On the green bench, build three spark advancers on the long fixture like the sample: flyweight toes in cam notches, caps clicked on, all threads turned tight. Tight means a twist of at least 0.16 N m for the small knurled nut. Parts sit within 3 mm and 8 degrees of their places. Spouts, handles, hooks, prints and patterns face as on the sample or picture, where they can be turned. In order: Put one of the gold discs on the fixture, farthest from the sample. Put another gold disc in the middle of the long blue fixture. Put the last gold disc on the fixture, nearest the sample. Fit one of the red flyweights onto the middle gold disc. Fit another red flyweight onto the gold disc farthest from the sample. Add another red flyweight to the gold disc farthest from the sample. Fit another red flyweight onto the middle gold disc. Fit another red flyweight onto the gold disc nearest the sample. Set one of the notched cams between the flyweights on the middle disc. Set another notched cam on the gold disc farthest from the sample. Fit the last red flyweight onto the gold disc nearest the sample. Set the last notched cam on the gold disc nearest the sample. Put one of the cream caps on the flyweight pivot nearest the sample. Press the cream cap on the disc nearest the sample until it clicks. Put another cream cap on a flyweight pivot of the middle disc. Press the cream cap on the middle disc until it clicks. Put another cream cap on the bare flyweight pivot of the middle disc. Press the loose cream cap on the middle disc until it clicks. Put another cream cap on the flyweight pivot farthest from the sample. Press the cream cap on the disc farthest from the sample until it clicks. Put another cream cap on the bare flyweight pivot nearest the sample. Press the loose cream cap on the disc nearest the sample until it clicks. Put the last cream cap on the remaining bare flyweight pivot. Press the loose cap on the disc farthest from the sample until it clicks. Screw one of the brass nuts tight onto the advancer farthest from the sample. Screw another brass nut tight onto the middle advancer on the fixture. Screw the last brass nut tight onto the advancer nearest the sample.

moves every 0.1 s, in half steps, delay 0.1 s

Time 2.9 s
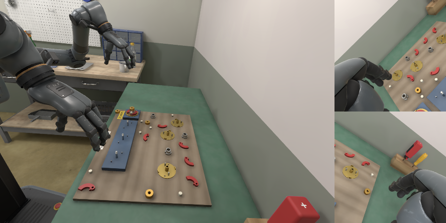C530 R453567332500600500598500481096t517487622i529606624m506607625r482607621e373544271 L448552442500600500402500519096t517513622i529394623m506393625r482393621e374565491

hold
R500496500 L500496500
R500484500e500484500 L500484500e500484500
R500470500e500468500 L500468500e500468500
R498456500e500458500 L498456500e500458500
R498448500e502454500 L498448500e502452499
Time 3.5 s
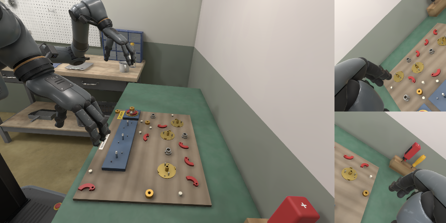C530 R453562332500600500598500481096t517487622i529606624m506607625r482607621e373541271 L448547442500600499402500519096t517513622i529394623m506393625r482393621e374561491

R500446500e501452502 L500446500e502450499
R500452500e500454500 L500452500e502454500
R500462500e500462500 L500462500e500462500
R500464500e500464500 L500464500e498464500
R500458502e500458500 L500460500e498460500
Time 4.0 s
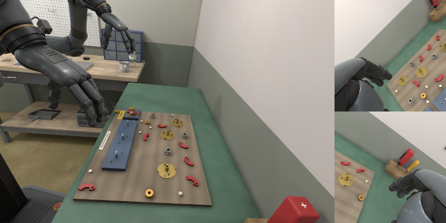C530 R453549332500600500598500481096t517487622i529606624m506607625r482607621e373529271 L448534442500600499402500519096t517513622i529394623m506393625r482393621e374549491

R498458500e500456500 L498458500e498458500
R498458500e498456500 L498458500e498458500
R500464500e499460498 L500464500e498460501
R500478500e499470498 L500476500e496472501
R500490500
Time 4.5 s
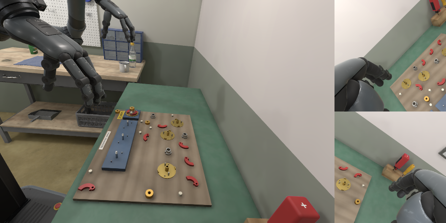C530 R453538332500600500598500481096t517487622i529606624m506607625r482607621e373517271 L448523442500600500402500519096t517513622i529394623m506393625r482393621e374537491

hold
hold
hold
hold
B501500501
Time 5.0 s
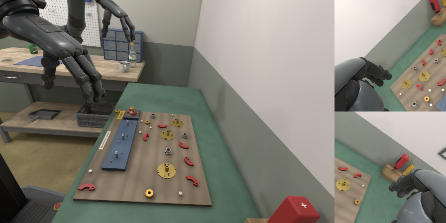C530 R453538332500600500598500481096t517487622i529606624m506607625r482607621e373515271 L448523442500600500402500519096t517513622i529394623m506393625r482393621e374536491

B508500506
B521500515
B534501526
R516508502 L514506501 B544501535
B552502539
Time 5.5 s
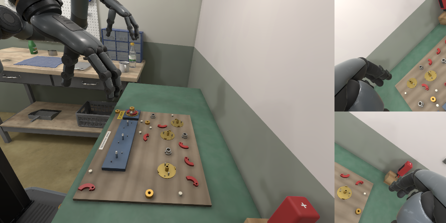C530 R465537338500600500599500486096t517487622i529606624m506607625r482607621e386515272 L453522447501600500401501514096t517513622i529394623m506393625r482393621e377536492

B556502541
B555502540
B551502536
B543501531
B532501523
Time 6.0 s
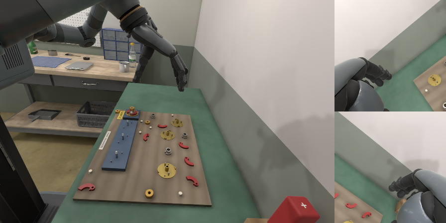C530 R500538359499600500600501501096t517487622i529606623m506607625r482607621e430515282 L472523465500600500400500499096t517513622i529394623m506393625r482393621e388536497

B519501514
R489494495
R487494495 L489494495
hold
hold
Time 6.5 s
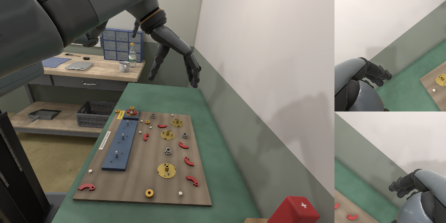C530 R506538364500600500600500505096t517487622i529606623m506607625r482607621e444515286 L475523469500600499400500495096t517513622i529394623m506393625r482393621e392536499

hold
hold
hold
hold
hold
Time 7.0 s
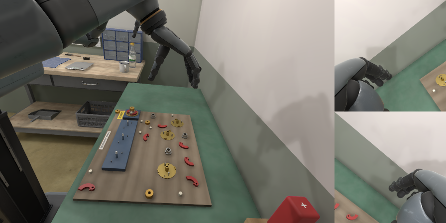C530 R507538364500600500600500505096t517487622i529606623m506607625r482607621e443515286 L476523469500600499400500495096t517513622i529394623m506393625r482393621e392536499

hold
B500500500
R501502504504500501500
R495504513510502502500
R488506522517502504500e497504495
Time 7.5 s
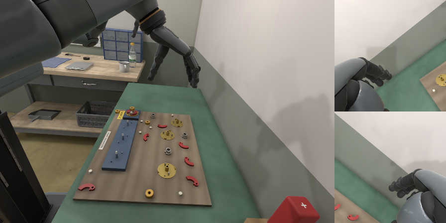C530 R506538365499600502600501504096t517487622i529606623m506607625r482607621e443516286 L476523469500600500400500495096t517513622i529394623m506393625r482393621e392536499

R482508532527502507500e498504493
R477508544536506511500e496512491
R470506552547508518500e494520490
R465500559554510522500e491518485
R460494562561516528500e488520481
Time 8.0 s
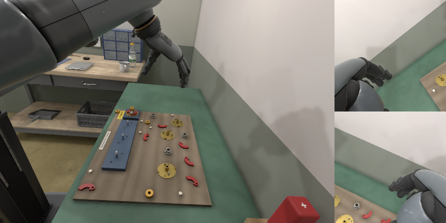C530 R500540378490593535599511501096t517487622i529606623m506607625r482607621e442518284 L476523469500600500400500495096t517513622i529394623m506393625r482393621e392536499

R455482565569520538500e489524485
R453468563577522548500e487526484
R455454557581526555500e483524477
R462442546584532568500e481528477
R476432531587534580500e481530479
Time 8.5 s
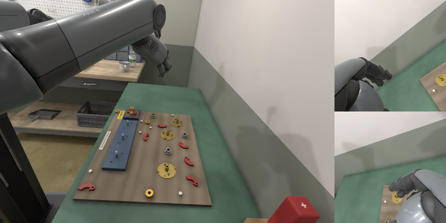C530 R487530397475540588586551501096t517487622i529606623m506607625r482607621e439524279 L475523469500600500400500495096t517513622i529394623m506393625r482393621e392536499

R490426514589536590500e477530476
R510428492588538601500e475536477
R530434472588538609500e473534477
R549450453589538615500e471532476
R566476436590540619500e471528476
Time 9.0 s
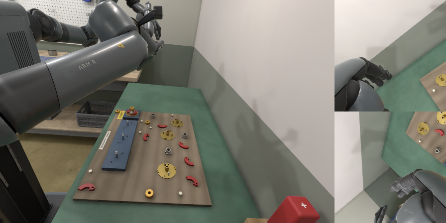C530 R491508396519452586521587545096t517487622i529606623m506607625r482607621e432532273 L475523469500600500400500495096t517513622i529394623m506393625r482393621e392536499

R575504422591540624500
R580534411591540624500
R575564405589540621500
R563592405588542617500
R549616405585548614500e468522482
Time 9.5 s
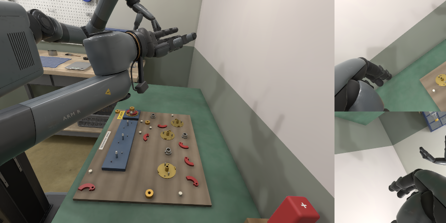C530 R514516370595476521482514597096t517487622i529606623m506607625r482607621e424539267 L476523469500600500400500495096t517513622i529394623m506393625r482393621e392536499

R529632410578550608500e469512482
R509638416574554599500e469512482
R488642423567556593500e471512484
R472640431559558585500e473510485
R458630438549558576500e474508487
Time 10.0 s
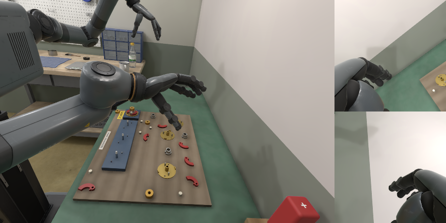C530 R516556346575566490549456576096t517487622i529606623m506607625r482607621e415544262 L476523469500600500400500495096t517513622i529394623m506393625r482393621e392536499

R448618446541556568500e478506490
R443604455534552560500e480506491
R442590461526548552500e484504492
R444574467520542544500e485504494
R451558473514534536500e487502495
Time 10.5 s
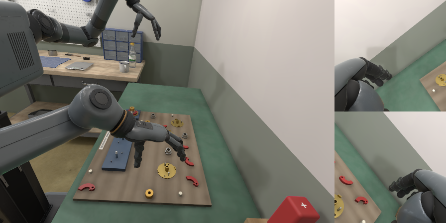C530 R499587333521598495595481525096t517487622i529606623m506607625r482607621e409546259 L475523469500600500400500495096t517513622i529394623m506393625r482393621e392536499

R459544482509528529500e493500496
R468532486505520520500
R482518491503512513500
R493506496
R498500500
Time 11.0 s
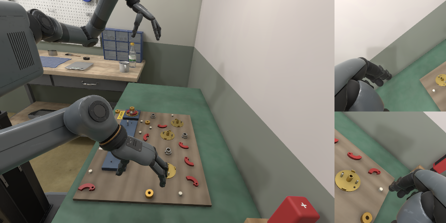C530 R490596329500600500600500505096t517487622i529606623m506607625r482607621e406546258 L475523469500600500400500495096t517513622i529394623m506393625r482393621e392536499

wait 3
Lm500509501r500504501
Lm500534493r502523500
Li500501500m500555472r505557482
Lm500549458r504559456
Lm500526463r502538451
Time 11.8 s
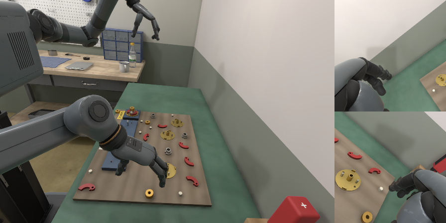C530 R490596329500600500600500505096t517487622i529606623m506607625r482607621e406546258 L476523469500600500400500495084t517513622i529395624m506430616r485423620e392536499

Lm500508480
Lm500503493
Lm500501495r500500494
Lm500500496
Rm500490501r500497501
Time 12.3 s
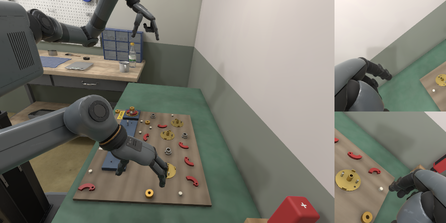C530 R490596329500600500600500505096t517487622i529606623m506607625r482607621e406546258 L475523469500600500400500495071t517513622i529395624m506457578r487460570e392536499

Rm500466493r502477499
Ri500499500m500445472r505443481
Rm500451458r504441456
Rm500474463r502462451
Rm500492480
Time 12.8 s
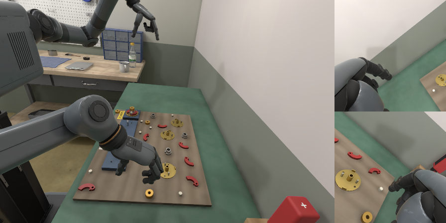C530 R490596329500600500600500505074t517487622i529605624m506552599r487551602e406546258 L475523469500600500400500495071t517513622i529395624m506456575r487460567e392536499

Rm500497492
Rm500499495r500500495
R501502502500502500500t500504501i499491501m500500496r500501496 Lt500496501i499509501
R503508505t500509502i499486502 Lt500491502i499514502
R506514508500502500500t500510501i499485497 Lt500490501i499515497
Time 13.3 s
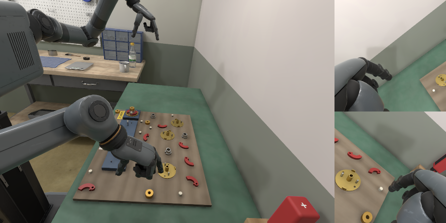C530 R490596330500600500600500504068t517488622i529602624m506543576r487540568e406547258 L475523469500600500400500495069t517512622i529398624m506456575r487460567e392536499

R508516510t500512500i499487492 Lt500488500i499513492
R508514510500502498500t500511495i499488486 Lt500489495i499512486
R506516508500504498500t500513489i499489488 Lt500488489i499511488
R507518512500504500500t500512485i499490492 Lt500488485i499510492
R513518516500504500500t500510488i499490497 Lt500489488i499510497
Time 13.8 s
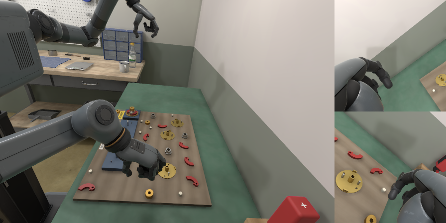C530 R492601332500600500600500502037t517507619i527578612m506544575r487540567e408550261 L476523469500600500400500495037t517493619i527422612m506456575r487460567e392536499

R517520521500506500500t500510494i500494499 Lt500490494i499506499
R518522525498508500500t500510498i500496500 Lt500490498i500504500
R520522526499508498500t500503499i499496499m500500499 Lt500497499i499504499m500500499r500499499
R520524526500508498500t500497500i500500501m500501500 Lt500503500i500500501m500500499
R520522526500508498500t500501500i500500501m500500501 Lt500499500i500500501m500501500
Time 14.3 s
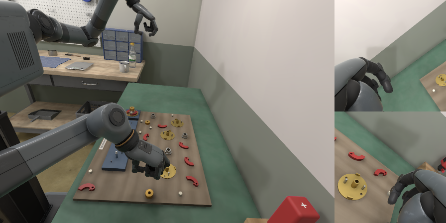C530 R497606338501600499600499496017t517523607i526568609m506544575r487540567e413557268 L476523469500600500400500495017t517477607i526432609m506456575r487460567e392536499

R520520528500508498500m500500501 Lm500500501
R522518528500508498500t500504500 Lt500496500
R522514526500506500500t500505499i499494497m500500498r500500499 Lt500495498i499506497m500500499r500500499
R520514526500506500500t500502500i500500499m500500499r500499500 Lt500498500i500500499m500500499r500500501
R520514528500508498500i500501500r500500501 Li500499500
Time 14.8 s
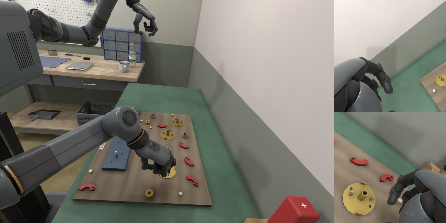C530 R503612345501600500599499489014t517524607i526566609m506544575r487540566e419562277 L476523469500600500400500495014t517476607i526434609m506456575r487459566e392536499

R520512526500508498500m500500501r500500501e521506532 Lt500501501m500500501
R519510523500508498500
R517510521500506498500
R513508516500504500500
R508504510
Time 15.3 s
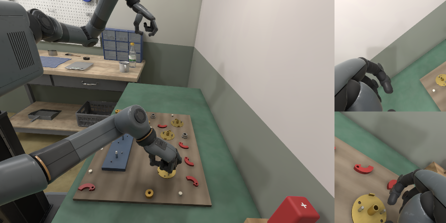C530 R508615352502600500598498482014t517525607i526567609m506544575r487540567e424565286 L476523469500600500400500495014t517475607i526433609m506456575r487459567e392536499

R506504508500502500500
R506506510500504498500
R506506510
R506504508500502500500
hold
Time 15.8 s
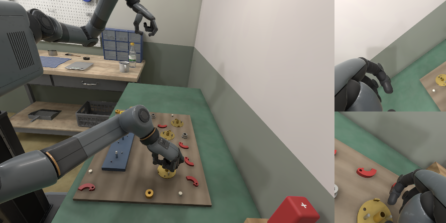C530 R510617355503600500598497479014t517525607i526567609m506544575r487540567e426566290 L475523469500600500400500495014t517475607i526433609m506456575r487459567e392536499

hold
R500498500
hold
hold
R500512500t500501500i500499500
R500522500t500505500i500495500
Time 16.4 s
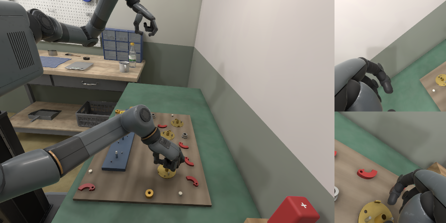C530 R511617355503600500598497479014t517525607i526567609m506544575r487540567e427566290 L475523469500600500400500495014t517475607i526433609m506456575r487459567e392536499

R500526500
R500522500i500495500
R500516500i500495500
R500510500t500501500i500495500
Rt500502500i500495500
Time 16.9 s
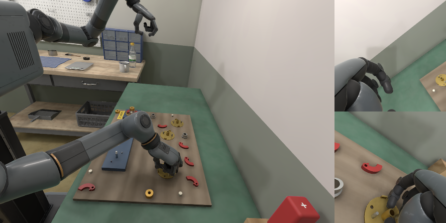C530 R511623355502600500598498479005t517530607i525560609m506544575r487540567e426567292 L476523469500600500400500495014t517475607i526433609m506456575r487459567e392536499

R500502500t500502500i500495500
Rt500499500i500499500
Rt500501499i500498499m500500499r500500499
Rt501504498i500497497m500500497r500500497
hold
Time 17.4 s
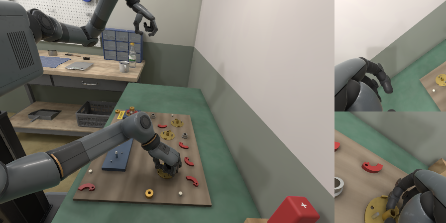C530 R511623355502600500598498479003t517531607i525557609m506544574r487540567e426568292 L475523469500600500400500495014t517475607i526433609m506456575r487459567e392536499

R496498501t501505498i500496498m500500497r500500497
R483490502500504500500m500500497r500500497
R464480505500508500500m500500497r500500497e491502487
R430468509500514500500m500500497r500500497e482508483
R398454513500520500500e471518483
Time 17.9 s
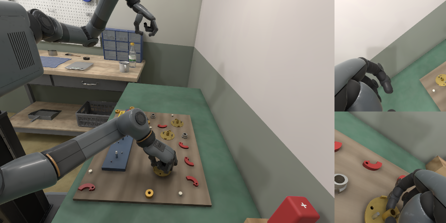C530 R505620356502600500597498475002t517532607i525557609m506544569r487540561e424568291 L476523469500600500400500495014t517475607i526433609m506456575r487459567e392536499

R378442517500522500500t501504499m500500497r500500497e468522490
R371440519498524500500e469526500
R376460518498524501500m500500497r500501498e470530513
R386488517500522502500e467534516
R417502512500516502500
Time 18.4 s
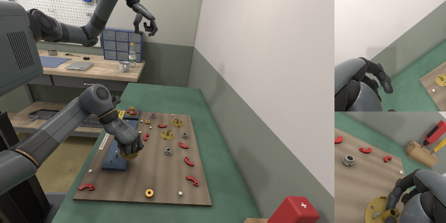C530 R473608361503600499589497455002t517532607i525557609m506544565r487541558e416574289 L475523469500600500400500495014t517475607i526433609m506456575r487459567e392536499

R449506508500510502500m500501498r500501499
R474504504
hold
hold
hold
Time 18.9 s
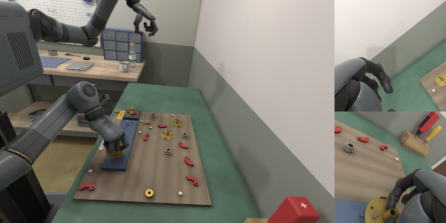C530 R463609363502600499586497449003t517532607i525557609m506545563r487542557e411579291 L476523469500600500400500495014t517475607i526433609m506456575r487459567e392536499

R500504502495502497500
R500508502491504494500
R500508502
R500510500
R500512500
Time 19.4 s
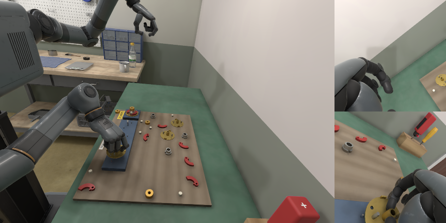C530 R463611363505600495585493448003t517532607i525557609m506545563r487542557e412579293 L476523469500600500400500495014t517475607i526433609m506456575r487459567e392536499

R500514500
R500516500
R500518500
R500520500
R500516500
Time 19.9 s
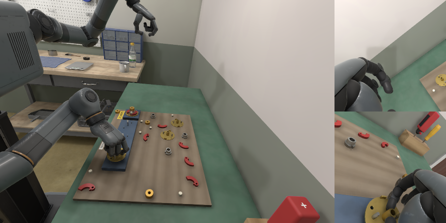C530 R463615363505600495585493448003t517532607i525556609m506545563r487542557e411580293 L475523469500600500400500495014t517475607i526433609m506456575r487459567e392536499

R500508500500500498500
hold
hold
hold
R500504500
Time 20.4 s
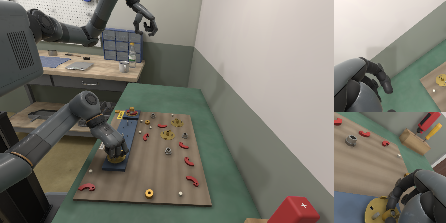C530 R463617363506600495585493448003t517532607i525556609m506545563r487542557e410580293 L475523469500600500400500495014t517475607i526433609m506456575r487459567e392536499

R500508500
R500510500500500498500
R500510500e501496494
hold
hold
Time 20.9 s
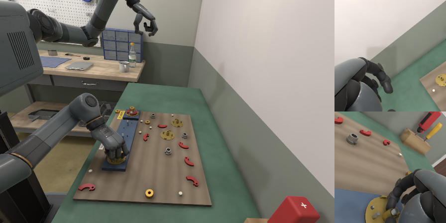C530 R463619363507600495585492448003t517532607i525556609m506545563r487542557e410580292 L475523469500600500400500495014t517475607i526433609m506456575r487459567e392536499

hold
Rt501502499i500498499
Rt500500501i500499500
Rt500499500i500501500
R500500500t500498500i500502500
R500492500t500498500i500503500
R500482500t500497500i500503500
R501468502t500493501i501509500m500499504r500499504
R507458506500496500500t500495500m500498507r500499505
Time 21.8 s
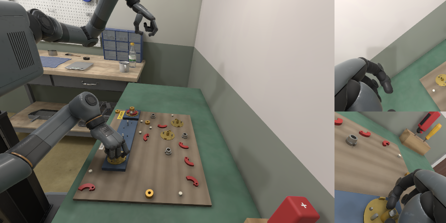C530 R463617363506600495585492448007t517529607i525560609m506545563r487542557e410580292 L476523469500600500400500495014t517475607i526433609m506456575r487459567e392536499

R525466523500480500500t500498500m500499508r500499505
R547478543500464502500m500500506r500499505
R574490566501446502500m500500505r500499505e558464508
R592498585501432502500m500500503e567454513
R601500591501426502500e565450520
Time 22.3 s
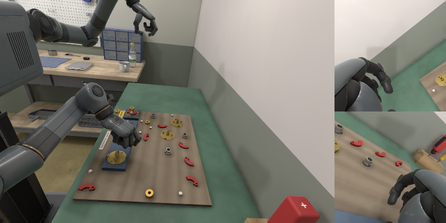C530 R473610372506600497596493472014t517525607i526568609m506544573r487540565e419575294 L475523469500600500400500495014t517475607i526433609m506456575r487459567e392536499

R602498594501424504500e563450530
R602500596501422504500e562448542
R598504593501424502500e558446556
R588518584503432503500
R575532570504442501500
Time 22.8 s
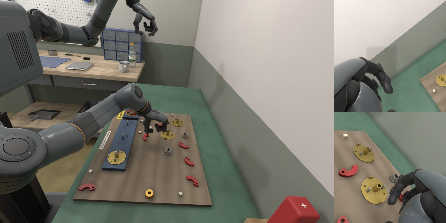C530 R501611397503600499591498541014t517525607i526568609m506544574r487540566e437560305 L475523469500600500400500495014t517475607i526433609m506456575r487459567e392536499

R550530546502462499500
R526518521502482499500
R509508506
hold
hold
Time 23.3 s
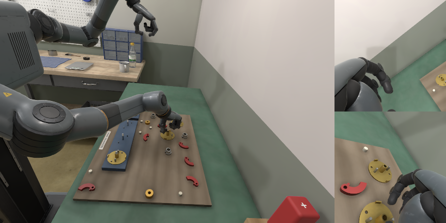C530 R513617408502600501574498567014t517525607i526568609m506544574r487540566e443555318 L476523469500600500400500495014t517475607i526433609m506456575r487459567e392536499

R500502500500500500500
hold
R500502500t500503500i500497500
R500512498t500505500i499495500
R500522498
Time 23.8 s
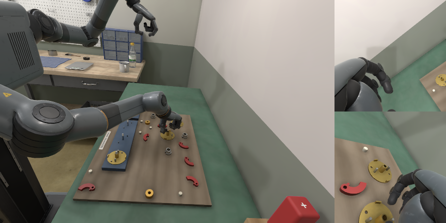C530 R513617408502600501574498567013t517525607i526567609m506544574r487540566e442555318 L476523469500600500400500495014t517475607i526433609m506456575r487459567e392536499

R500524498i499495500
R500522500i499495500
R500516500t500501500i499495500
R500510500t500502500i499495500
Rt500503500i499495500
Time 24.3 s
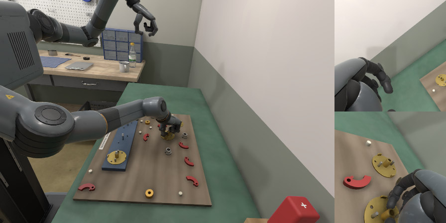C530 R513623408502600501574498567004t517530607i525559609m506544574r487540566e441557320 L476523469500600500400500495014t517475607i526433609m506456575r487459567e392536499

Rt500499500i500499500
Rt501501499i500498498r500500499
Rt501504498i500497497m500500497r500500497
hold
Rt501505499i500496499m500500497r500500497
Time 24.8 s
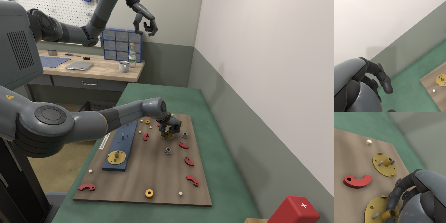C530 R513623408502600501574498567003t517531607i525556608m506544574r487540565e441557320 L475523469500600500400500495014t517475607i526433609m506456575r487459567e392536499

R498500500t501503499i500497499m500500497r500500497
R493492496500504500500i500498500m500500497r500500497
R482484491500514500500t500502499m500500497r500501498
R453468482500534500500
R421454470500556502500e476530449
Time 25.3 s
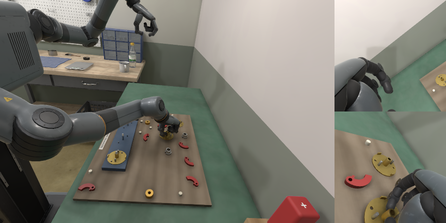C530 R511622407502600501577498563002t517531607i525557609m506544569r487540561e440558318 L476523469500600500400500495014t517475607i526433609m506456575r487459567e392536499

R397442460500574500500e469536457
R384436452498584500500t501503499i500497498e462542478
R380458451498588500500i500496498m500501499r500501499e456550503
R379484455498588500500t501504499m500501498r500501498e451556523
R390498460498580501500i500496498e450554533
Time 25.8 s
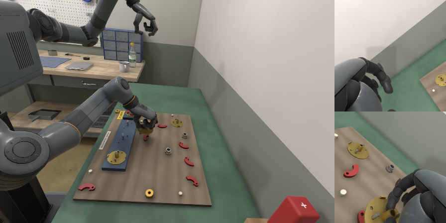C530 R483609396502600500600498500002t517531607i525556609m506544567r487541560e431569309 L475523469500600500400500495014t517475607i526433609m506456575r487459567e392536499

R409500467500566502500t501505499m500500498r500501498e448550536
R440502483500542502500i499495498m500500498r500501498e428556542
R468506490498522501500t501505498e412558548
R485506492496510501500e440536532
hold
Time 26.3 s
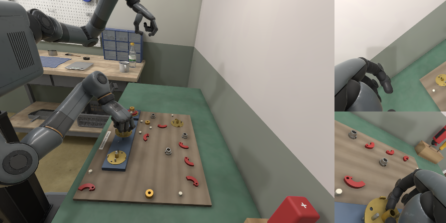C530 R463609389502600500587498451002t517532608i525556609m506545564r486543557e412585319 L476523469500600500400500495014t517475607i526433609m506456575r487459567e392536499

hold
hold
R500504500497506495500
R498506501497512489500e482508516
R498508501498508491500
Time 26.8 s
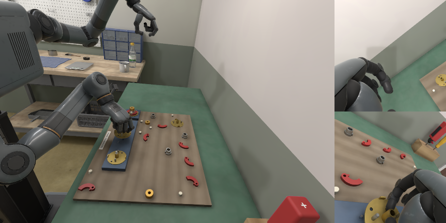C530 R463609389503600498585496448002t516532607i525556609m506545564r486543557e410586321 L476523469500600500400500495014t517475607i526433609m506456575r487459567e392536499

R498508501
R500512500
R500516498
R500518498
R500518500
